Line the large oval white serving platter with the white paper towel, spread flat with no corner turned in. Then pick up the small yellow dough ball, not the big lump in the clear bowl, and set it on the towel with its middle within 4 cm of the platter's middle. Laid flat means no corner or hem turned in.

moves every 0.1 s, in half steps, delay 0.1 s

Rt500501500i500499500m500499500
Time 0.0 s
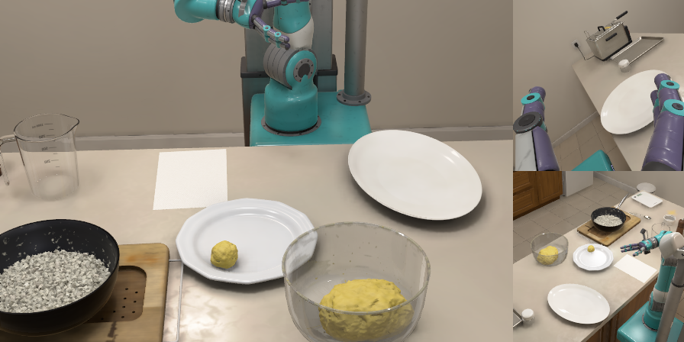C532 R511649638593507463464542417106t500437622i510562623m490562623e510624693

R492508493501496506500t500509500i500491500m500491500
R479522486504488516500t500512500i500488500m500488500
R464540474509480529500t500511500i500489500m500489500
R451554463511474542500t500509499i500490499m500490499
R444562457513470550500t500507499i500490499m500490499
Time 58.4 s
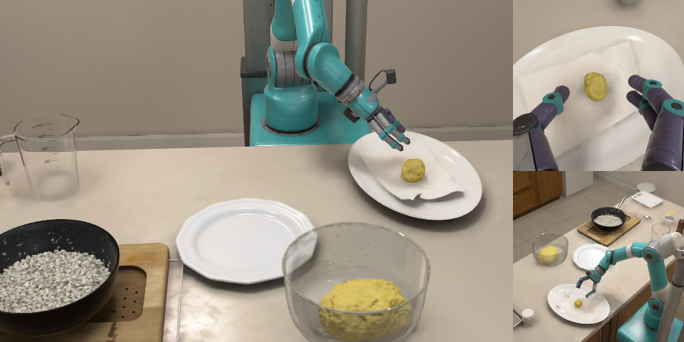C532 R562700609573566483487488402059t500463622i510536623m490536623e513627674

R483458502
R488470502
R494484501
hold
hold
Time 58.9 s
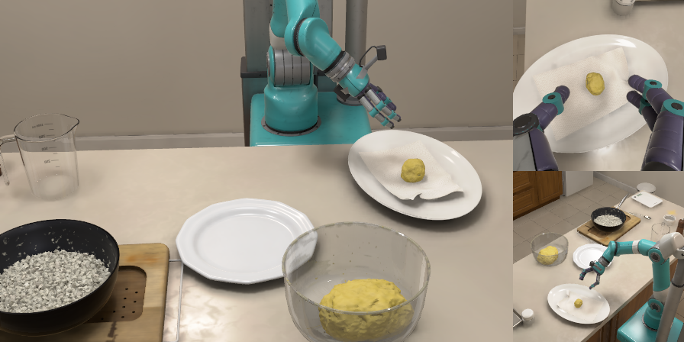C532 R558689610573566483487489401059t500463622i510536623m490536623e512625680

R500500500
hold
hold
hold
hold
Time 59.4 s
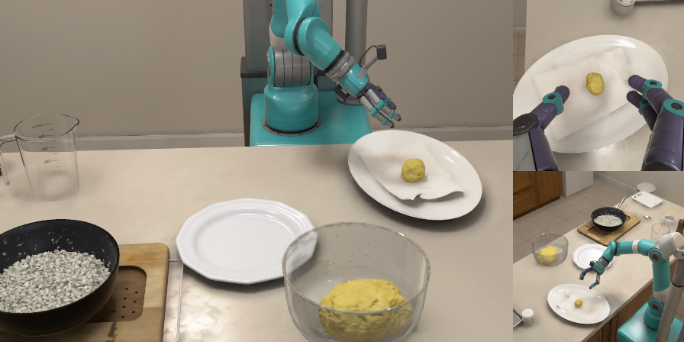C532 R558689610573566483487489401059t500463622i510536623m490536623e512625680

hold
hold
hold
hold
hold
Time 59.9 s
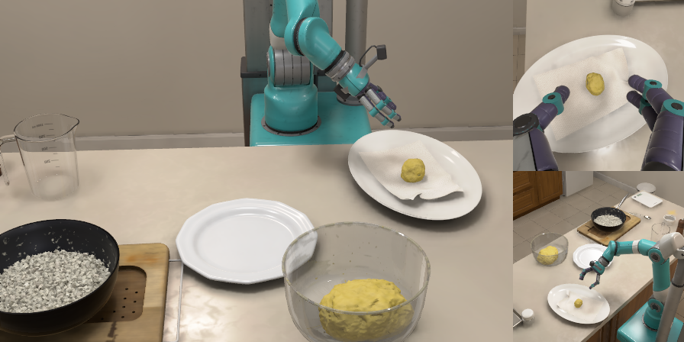C532 R558689610573566483487489401059t500463622i510536623m490536623e512625680

done
